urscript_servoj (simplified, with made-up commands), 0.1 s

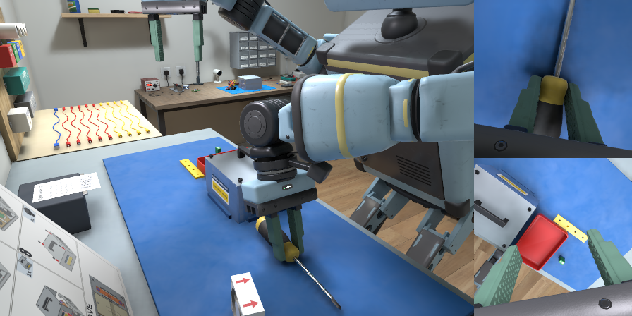R joints 153 15 -97 55 -65 107 -9, 589 -137 311, 1 2 -100, 78 -63 -1, 70. L joints 133 23 -109 95 -87 94 -22, 524 161 28, 0 34 -94, 100 -1 0, 26. Torso joints 357. Base. Camera 779 472 365, -42 -81 -40, -88 47 -1
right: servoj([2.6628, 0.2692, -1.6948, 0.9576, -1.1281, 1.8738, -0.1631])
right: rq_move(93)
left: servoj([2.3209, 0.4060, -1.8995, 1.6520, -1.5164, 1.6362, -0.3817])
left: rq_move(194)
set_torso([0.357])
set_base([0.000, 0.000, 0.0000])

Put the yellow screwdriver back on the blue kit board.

right: servoj([2.6752, 0.2409, -1.6903, 0.8912, -1.1226, 1.9091, -0.1827])
right: rq_move(186)
left: servoj([2.3222, 0.4066, -1.8986, 1.6523, -1.5154, 1.6376, -0.3826])
left: rq_move(139)
set_base([0.000, 0.000, 0.0001])
